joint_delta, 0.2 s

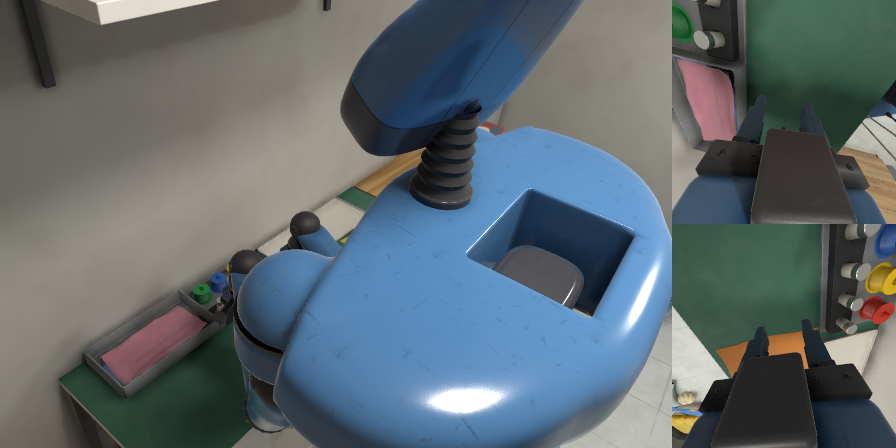R joints 8 7 108 1 -105 -97, 499 -267 104, 16 0 -99, 99 0 16, 49. L joints -36 21 88 -6 -102 -55, 498 -66 103, 16 1 -99, -99 0 -16, 49. Torso joints 676. Base. Camera -189 536 1113, 46 -66 -60, -79 -61 7

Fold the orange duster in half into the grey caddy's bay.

R516501497501495484500 L490508488502504511500 B500500500
